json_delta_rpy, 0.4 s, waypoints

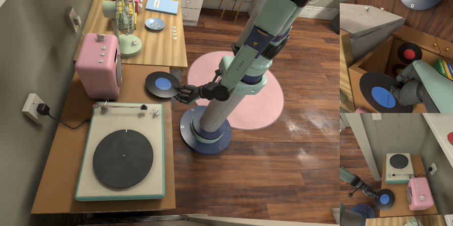R 130 -383 10, -38 -92 -11, -6 14 -99, 0, tips 16 43 123, 20 54 125, 5 52 124, -12 48 121, -27 50 109. Camera 648 -505 671, -49 11 -86, 3 99 11

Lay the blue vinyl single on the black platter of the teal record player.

{"arm": {"position": {"x": 29.6, "y": -11.0, "z": 70.0}, "rotation": {"roll": 0.6, "pitch": -0.4, "yaw": 0.1}, "thumb": {"thumb_x": 4.8, "thumb_y": 36.4, "thumb_z": -23.3}, "index": {"index_x": -0.7, "index_y": -23.9, "index_z": -12.2}, "middle": {"middle_x": -0.4, "middle_y": -9.8, "middle_z": -5.7}, "ring": {"ring_x": 0.7, "ring_y": -5.1, "ring_z": -2.8}, "little": {"little_x": 0.3, "little_y": 0.7, "little_z": 0.0}}}
